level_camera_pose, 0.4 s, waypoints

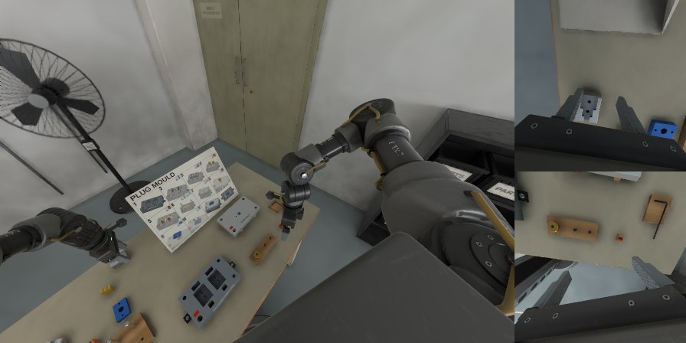R 118 623 348, -1 100 0, 29 0 96, 110. L -536 716 273, 11 99 9, 64 0 -77, 60. Base. Camera 770, 0 69 72, 100 0 0
R530656337499600500529500596110 L366679318511599509564500423060 B500500500

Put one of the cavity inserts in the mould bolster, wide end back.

L363684318511599509565500424020
